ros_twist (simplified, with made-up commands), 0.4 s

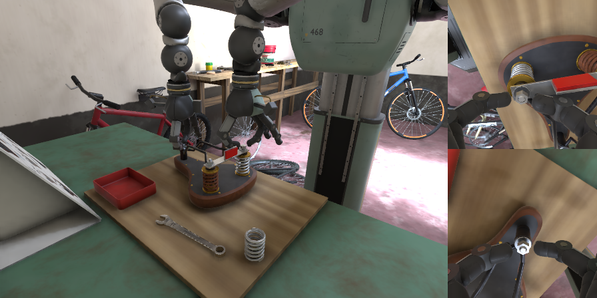R 457 -270 87, 1 0 -100, -86 -52 -1, 22, tips 0 -20 128, 23 94 136, 0 20 130, -23 94 136. L 415 -92 119, -1 -1 -100, 94 -34 0, 21, tips 0 19 128, 23 -94 135, 0 -20 130, -23 -95 135. Base. Camera 891 248 368, -70 -59 -40, -65 76 0

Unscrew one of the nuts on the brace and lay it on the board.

right_twist: {linear: {x: 0.002, y: 0.001, z: 0.000}, angular: {x: -0.01, y: 0.00, z: -0.58}}
right_gripper: {position: 0.020}
right_thumb: {thumb_x: 0.000, thumb_y: 0.011, thumb_z: 0.002}
right_index: {index_x: 0.000, index_y: 0.005, index_z: -0.007}
right_middle: {middle_x: 0.000, middle_y: -0.007, middle_z: 0.003}
right_ring: {ring_x: 0.000, ring_y: 0.011, ring_z: -0.009}
left_twist: {linear: {x: -0.001, y: 0.002, z: 0.001}, angular: {x: -0.02, y: 0.00, z: -1.17}}
left_gripper: {position: 0.019}
left_thumb: {thumb_x: 0.000, thumb_y: -0.010, thumb_z: -0.001}
left_index: {index_x: 0.000, index_y: -0.009, index_z: -0.007}
left_middle: {middle_x: 0.000, middle_y: 0.010, middle_z: 0.000}
left_ring: {ring_x: 0.000, ring_y: -0.009, ring_z: -0.009}
cmd_vel: {linear: {x: 0.000, y: 0.000}, angular: {z: 0.000}}
